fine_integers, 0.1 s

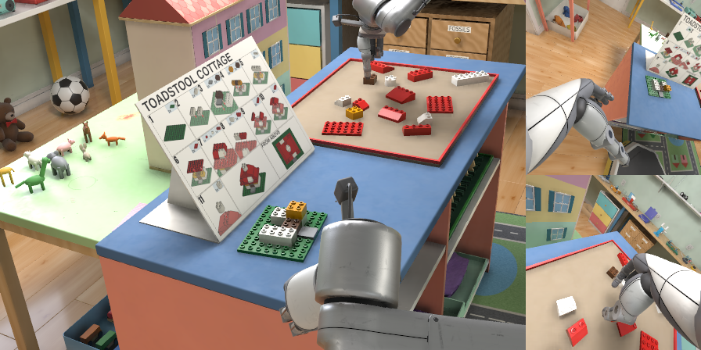R 369 -706 93, 0 0 -100, -24 -97 0, 28, tips 14 20 134, 16 82 135, 7 47 80, -11 43 71. L 603 299 176, -53 -63 -57, -83 25 50, 104, tips 9 10 133, 25 -112 135, 6 -113 135, -11 -113 131. Base. Camera 719 974 716, -3 -88 -48, -100 7 -7
36888,-70579,9251,-31140,3783,-29,2785,1358,2016,13401,1616,8152,13542,704,4691,8040,-1079,4329,7116,60317,29852,17598,15041,-15783,1192,10370,876,994,13308,2490,-11245,13485,650,-11257,13531,-1136,-11314,13133,0,0,0

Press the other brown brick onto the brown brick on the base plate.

35059,-76688,9009,-30927,5821,17,2781,1382,2082,13374,1678,8167,13492,703,4695,8054,-1130,4371,7066,60331,29853,17588,15036,-15780,1183,10370,877,991,13309,2492,-11246,13485,650,-11256,13531,-1137,-11314,13133,3,7,2
